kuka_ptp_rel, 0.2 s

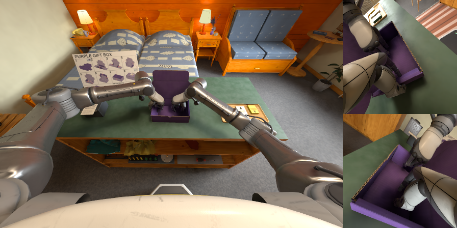R joints 43 28 -43 94 67 -72 -31, 635 -48 20, 0 -3 -100, 11 99 -3, 13, tips 15 30 134, 16 71 136, 7 47 80, -11 43 71. L joints 62 42 -71 99 77 -67 -19, 621 107 39, -3 33 -94, -7 94 33, 12, tips 15 -31 133, 17 -71 134, 7 -47 74, -11 -44 66. Torso joints 795. Base. Head 0 52. Camera 142 -3 630, 61 0 -80, 0 -100 0

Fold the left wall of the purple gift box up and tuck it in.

R: GRIP(23.3)
R: SET_index({index_x -1.1, index_y -0.4, index_z -0.6})
L: PTP_REL {A1 -0.86, A2 1.08, A3 0.97, A4 0.81, A5 0.63, A6 1.29, A7 -0.96}
L: GRIP(0.0)
L: SET_thumb({thumb_x 0.4, thumb_y -3.6, thumb_z -0.8})
L: SET_index({index_x 1.0, index_y 2.6, index_z -0.9})
L: SET_middle({middle_x 0.1, middle_y 0.0, middle_z -1.7})
L: SET_ring({ring_x 0.0, ring_y -0.5, ring_z -1.7})
